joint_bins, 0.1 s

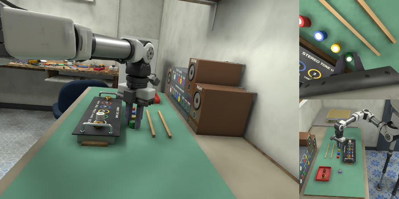R joints 65 102 -89 109 -79 88 -1, 704 -83 32, 0 0 -100, 70 -71 0, 24. Torso joints 571. Base. Camera 579 -616 272, 29 92 -27, 95 -27 12

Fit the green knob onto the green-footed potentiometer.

128 129 129 128 129 129 128 0 128 128 128 128
